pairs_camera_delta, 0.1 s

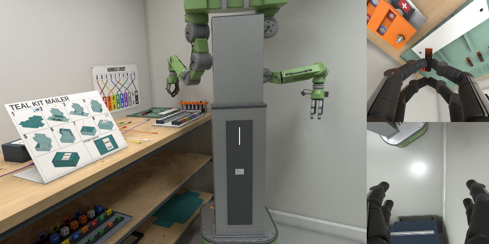R 777 -44 1537, 5 98 22, 51 -21 83, 126, tips 18 -74 147, 18 74 147, -18 74 147, -18 -74 147. L -83 -214 2009, -5 89 45, -92 13 -37, 1, tips 18 9 146, 18 -8 147, -18 -6 146, -18 5 146. Base. Camera 370, -5 -97 -22

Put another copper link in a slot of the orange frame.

R: position x=+0 y=+0 z=+0 | L: position x=+39 y=-6 z=-12 rotation rx=+0.6 ry=+9.4 rz=+1.6 grip=-1 thumb thumb_x=+0 thumb_y=-10 thumb_z=-5 index index_x=+0 index_y=+16 index_z=-8 middle middle_x=+0 middle_y=+12 middle_z=-6 ring ring_x=+0 ring_y=-13 ring_z=-6 | base forward=+0 left=+0 turn_left=+0.0
